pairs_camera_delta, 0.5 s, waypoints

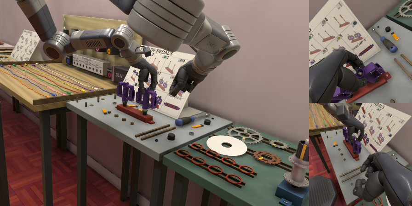R 50 -27 804, -55 79 27, 4 -30 95, 11, tips 18 29 106, 18 65 108, 7 43 74, -10 40 66, -21 39 60. L -31 -50 1025, -6 95 32, -73 17 -66, 17, tips 14 -30 124, 23 -63 125, 6 -62 124, -10 -43 55, -22 -42 51. Base. Camera 390, 9 -95 -30

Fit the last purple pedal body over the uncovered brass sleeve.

R: position x=+1 y=+0 z=+1 grip=+1 thumb thumb_x=+0 thumb_y=+0 thumb_z=+1 index index_x=-1 index_y=+1 index_z=+0 middle middle_x=+0 middle_y=+0 middle_z=-1 ring ring_x=+0 ring_y=+0 ring_z=+0 little little_x=+0 little_y=+0 little_z=+0 | L: position x=-3 y=+15 z=+4 rotation rx=-0.7 ry=-0.3 rz=+0.7 grip=-16 thumb thumb_x=+6 thumb_y=-39 thumb_z=-20 index index_x=-2 index_y=+18 index_z=-7 middle middle_x=-1 middle_y=+17 middle_z=-8 ring ring_x=+0 ring_y=+0 ring_z=+0 little little_x=+0 little_y=+0 little_z=+0 | base forward=+0 left=+0 turn_left=+0.0
